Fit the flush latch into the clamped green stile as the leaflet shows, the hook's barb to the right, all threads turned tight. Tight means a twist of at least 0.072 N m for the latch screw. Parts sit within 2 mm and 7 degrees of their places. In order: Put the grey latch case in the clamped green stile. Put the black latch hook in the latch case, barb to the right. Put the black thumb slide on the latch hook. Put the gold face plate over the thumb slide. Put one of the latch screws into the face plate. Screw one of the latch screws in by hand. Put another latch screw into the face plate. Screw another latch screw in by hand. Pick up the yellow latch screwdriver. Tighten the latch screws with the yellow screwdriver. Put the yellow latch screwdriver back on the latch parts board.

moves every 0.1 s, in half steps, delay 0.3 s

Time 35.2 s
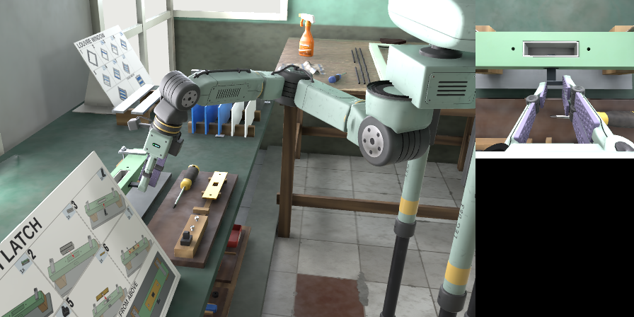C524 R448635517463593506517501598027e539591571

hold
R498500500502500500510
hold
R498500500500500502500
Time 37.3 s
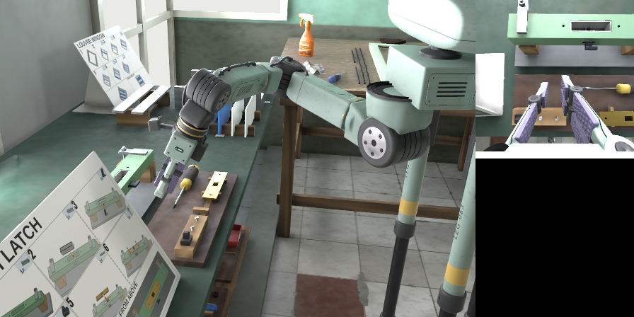C524 R463626491457590507517500598022e533584566

R537528436500498502500
R530528453500498502500
R517518475500500502500
R504506492
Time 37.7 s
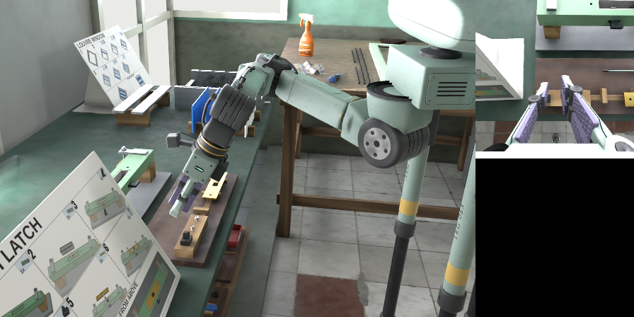C524 R473629474455589508517500598022e524581558

hold
hold
R500510500498500500500
R502522500
R500526500e500508502
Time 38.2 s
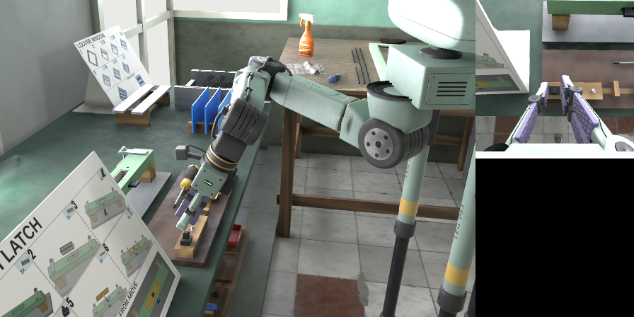C524 R476632469453588508517500599022e519581553

R500522500e500504502
R500514500
hold
hold
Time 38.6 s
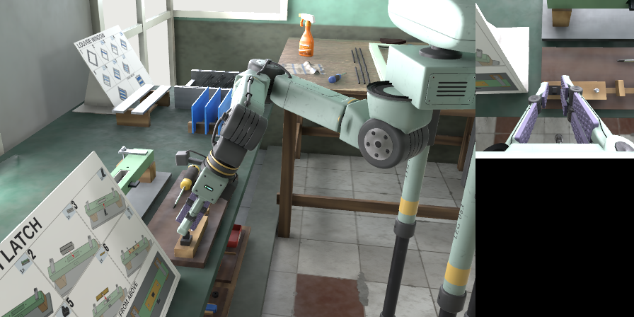C524 R477636469454588508517501598022e519583554

R500500500500500500478
hold
hold
hold
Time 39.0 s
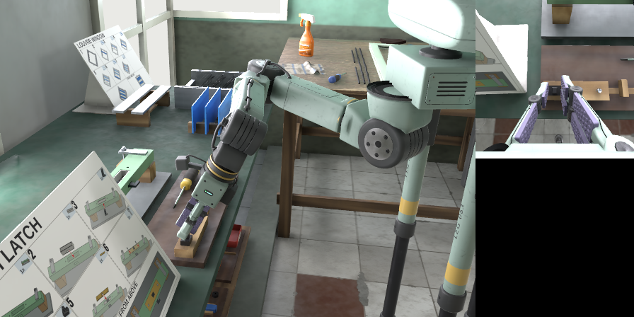C524 R477637469453588508517501599022e519583554

hold
hold
hold
hold
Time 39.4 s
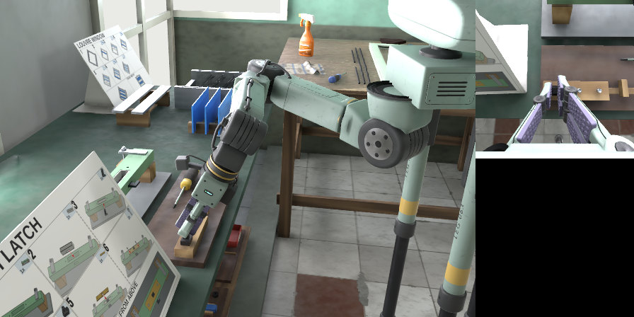C524 R477637469453588508517500599010e519583554

hold
hold
R500478502
R496456506
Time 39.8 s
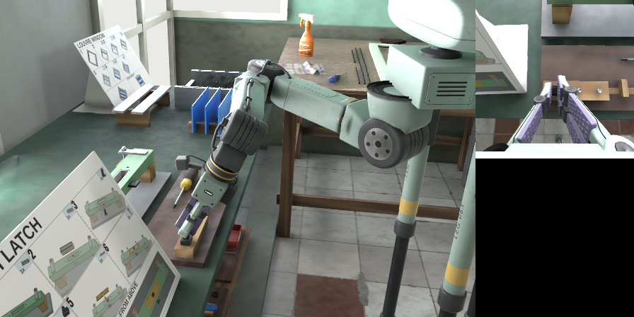C524 R477637469453588508517501599009e519583554

R481438521
R464434538
R447442558
R439460567e537494532
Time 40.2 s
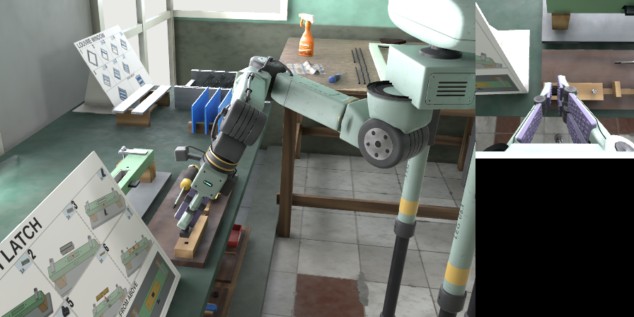C524 R476631470453588508517501599009e520582554

R430478577e537502532
R428492579
R428502581
R428504581
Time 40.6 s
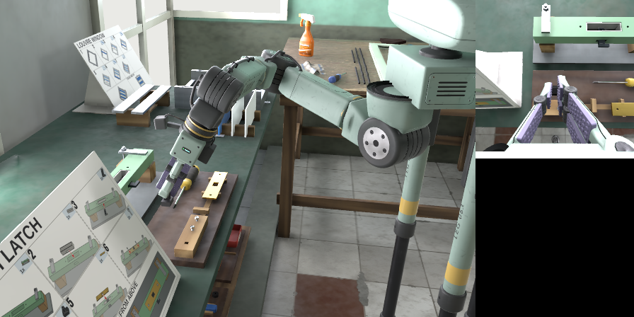C524 R464620483454589507517501599009e527579560

R426504581
R426502579e510508508
R428504579
R437506571
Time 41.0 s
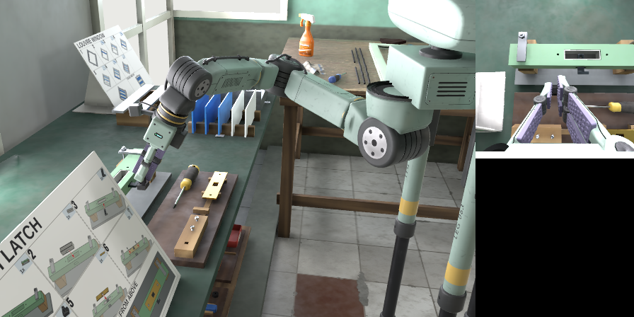C524 R448620500454589507517501599009e532583565

R453516552
R473522529
R487516511
hold
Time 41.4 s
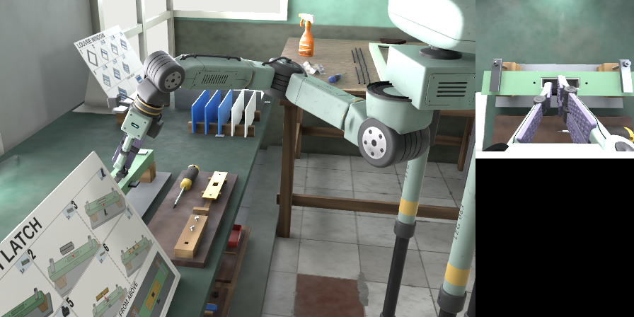C524 R435621515454589507517501599009e532585566

hold
hold
hold
R502504498
R504510498
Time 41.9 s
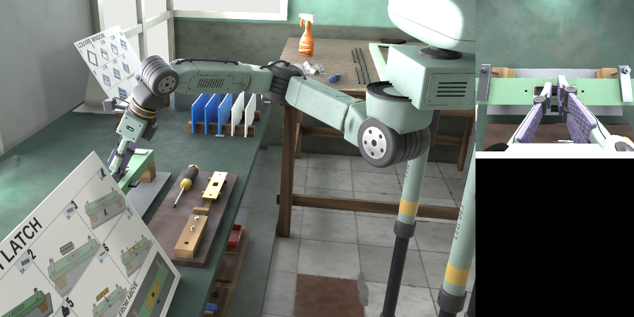C524 R431624519453588508517500599009e532587566

R502516498
R500516500
hold
hold
hold
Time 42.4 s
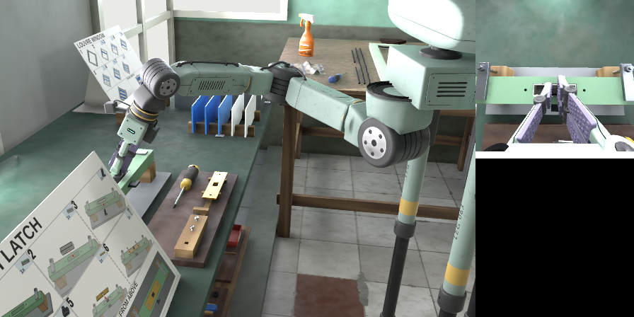C524 R432625518453588508517500599009e532588566

R500500500498500500510
hold
hold
hold
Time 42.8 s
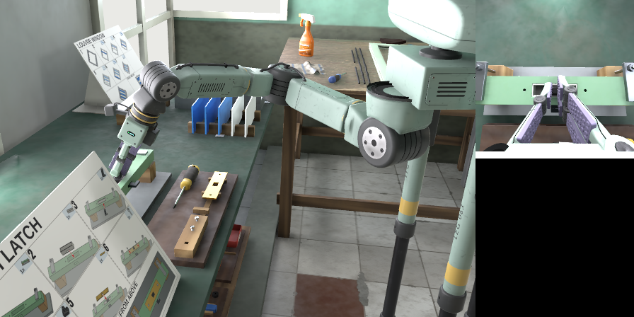C524 R432627518453588508517501599009e532589566

hold
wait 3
R508478500500502500528
R520458503496508498500e508474502
R549470512486528493500e525484515
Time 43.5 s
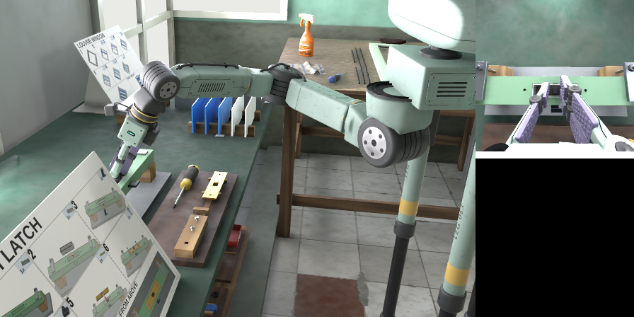C524 R432627518453588507517501598019e532589566

R577496524475548487500e541500526
R591512532469560483500e549510530
R596514535469566481500e553514531
R598514535473570481500e555512529
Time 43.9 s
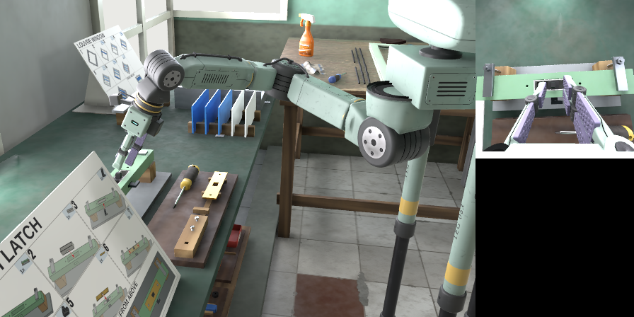C524 R437621520456589507527505596034e535586568

R600518535475572479500e557512527
R597522533479572479500e555508523
R595530533481576477500e555510521
R591542532483576475500e555512519
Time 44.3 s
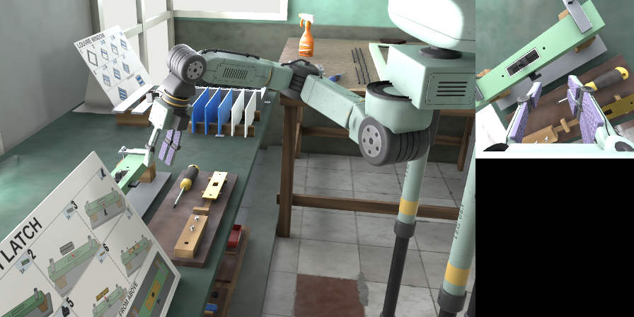C524 R457624527470595505569518570047e547589575

R583552530487574475500e555490515
R571556523491566478500e551486512
R553548517495552484500e536498508
R528530509496528490500e520504505
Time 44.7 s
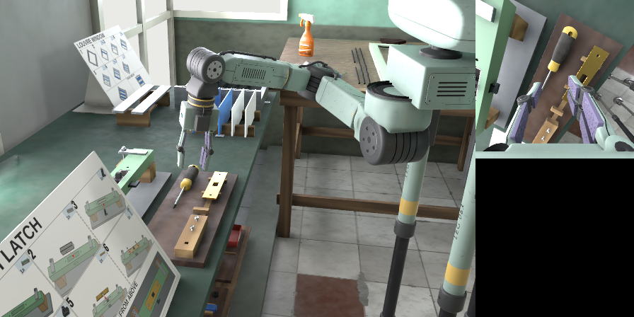C524 R477630534487599502597512521047e559591579

R510512504e504498500
R502500500500502498500e500496500
Re498502500
hold
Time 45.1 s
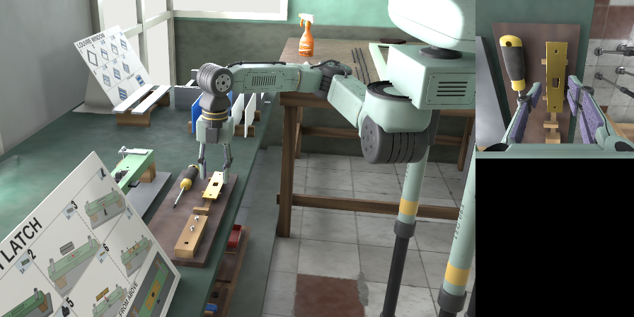C524 R489640538499600500599501483047e568590581

hold
R498516500
R498530500500500500478
R500522500
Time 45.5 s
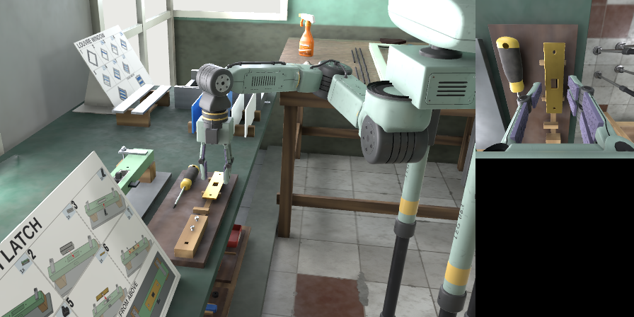C524 R489640538500600500598500482047e568590581

R500506500
hold
hold
hold
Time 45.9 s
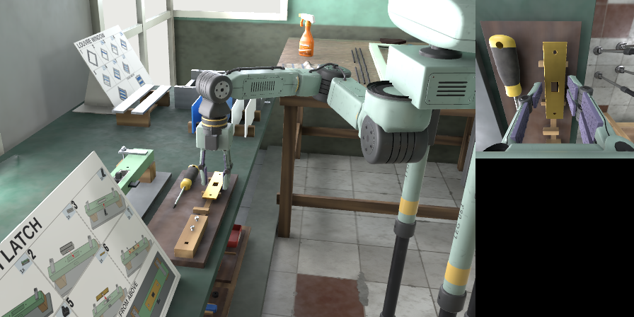C524 R489644538500600500598500482042e568592581

hold
hold
hold
hold
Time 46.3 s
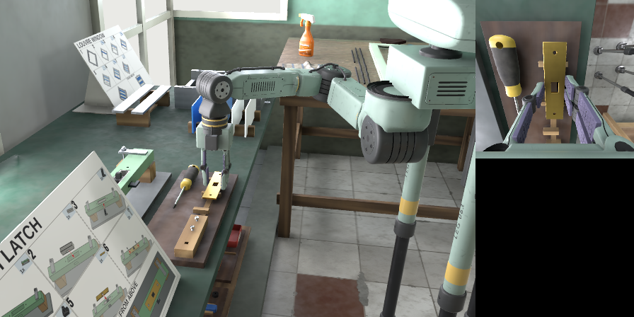C524 R489644538500600500598500482036e568592582

R496478500
R490454498
R478430493e474458491
R465418488e463450486
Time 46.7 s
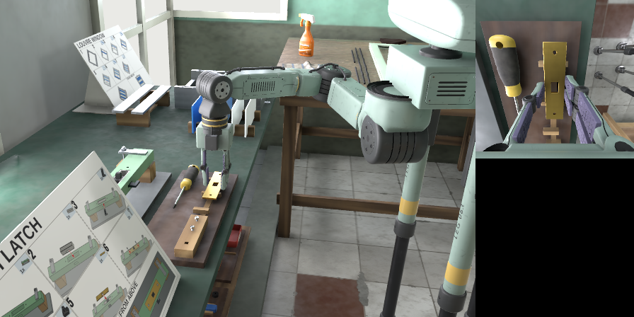C524 R489644538500600500598500482036e568592582

R447422481e443448477
R431436477e435432467
R415458472e426440460
R405480469e414470456
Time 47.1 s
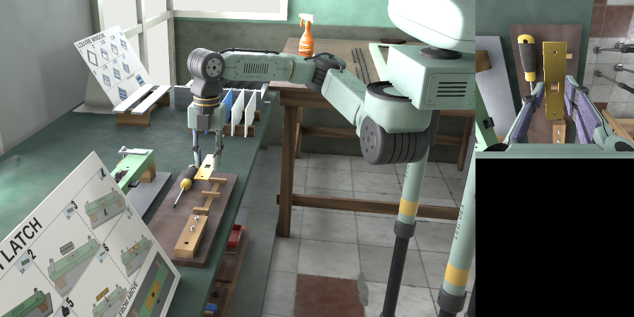C524 R484630536500600500598500482036e562585580

R401496467e410494454
R401502467e412502450
R399504467e415502444
R401504469e417504438
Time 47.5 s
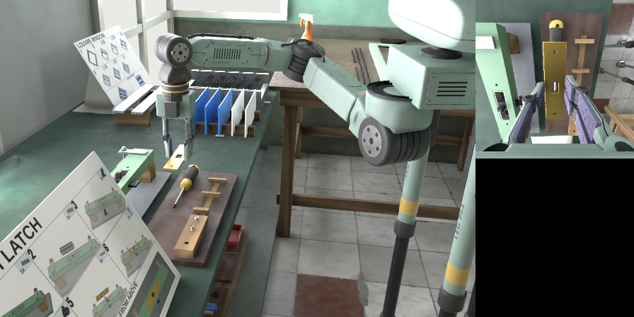C524 R464621530501600500598499482036e546574571

R403504469e423506434
R415508472e433508437
R437516479e452510452
R462522490
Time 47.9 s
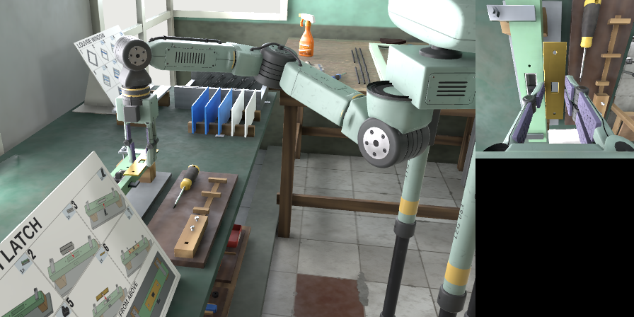C524 R443621522501600499598499482036e527575559

R484518497
hold
hold
hold
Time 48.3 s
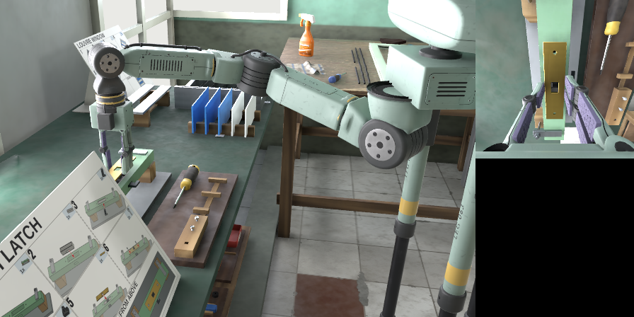C524 R432624518501600500598499482036e516577548

R502506502500500502500
R504514502502500502500
R504518502502500502500
R500518502
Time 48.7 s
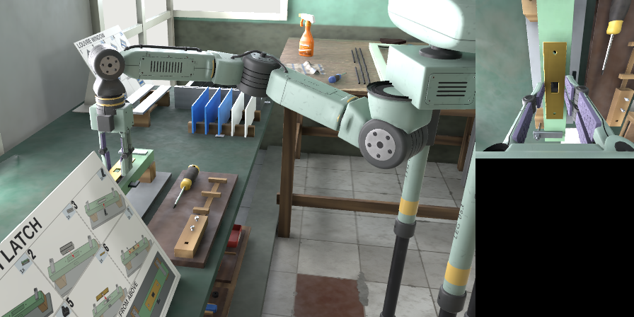C524 R431625518500600500598500482036e516577548

hold
R500502500
hold
hold
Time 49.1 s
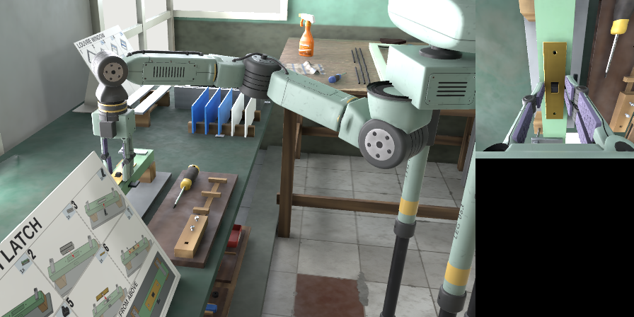C524 R431629519499600501598502482036e517579550

R500500500500500500510
hold
hold
hold
hold
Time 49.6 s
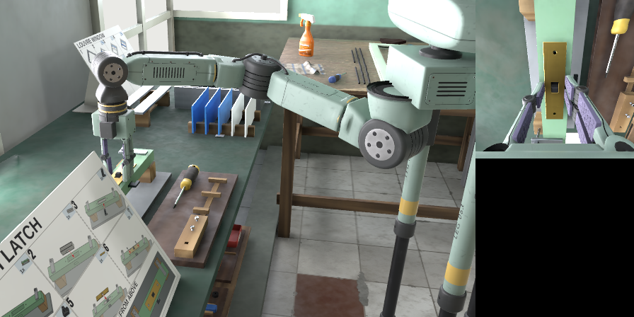C524 R432629519499600501598502482036e517579550

hold
R502476498500498500500
R510456492500492500472
R535464472500468500500e517478513
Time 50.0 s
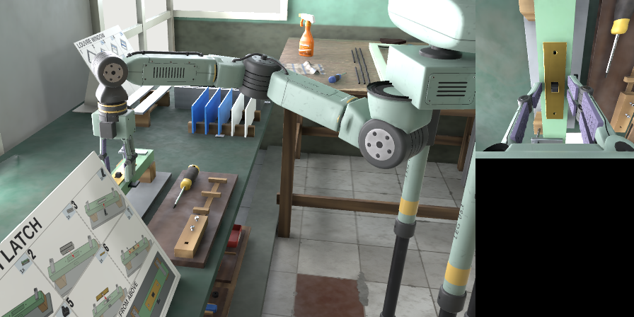C524 R432629519498600501598502482046e517579550

R562492451500444500500e529492529
R579508442500432498500e530502533
R583512438500428498500e525504527
R585512434500426498500
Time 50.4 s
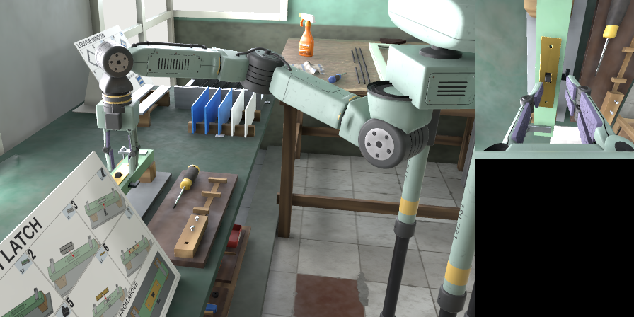C524 R435623516498600500600502493041e518576551

R585512434500426498500
R583516436500426496500e509514512
R583524434500422496500e504518508
R579534436500422496500e500524506
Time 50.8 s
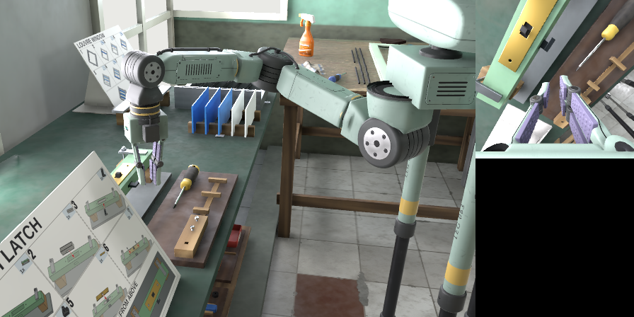C524 R452625503498600501590502544018e524577557

R573544443498426498500e496534504
R562548451498434498500e496534504
R548544462498448498500
R527528479500470498500
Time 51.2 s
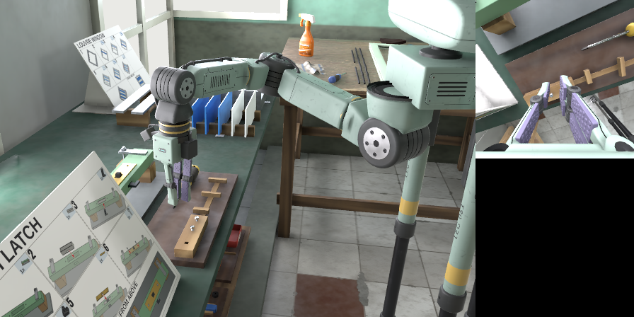C524 R472631488499600501547500588018e526580559

hold
hold
hold
R498514498498500498500
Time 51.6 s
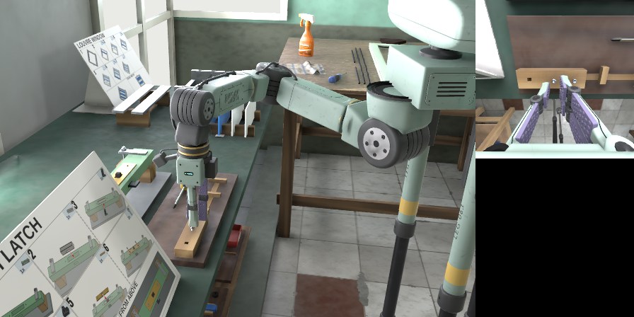C524 R480638482499600501517500598018e525586560

R498526498498500498482
R500520498498500500500
R500506500
hold
